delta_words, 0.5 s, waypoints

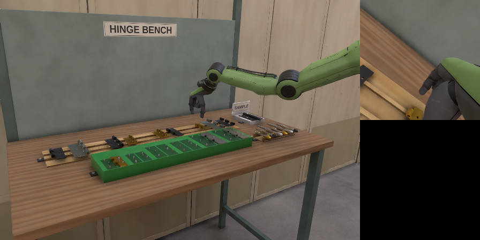R 84 348 1246, 2 100 2, -56 0 83, 35, tips 15 13 125, 15 81 126, 6 44 75, -10 40 66. Base. Camera 431, 1 29 96, 100 -2 0

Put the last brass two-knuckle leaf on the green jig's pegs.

R left 1 up 1 near 3 tipleft 1 open 1t500500500i500500500m500500500r500500500 B502500492
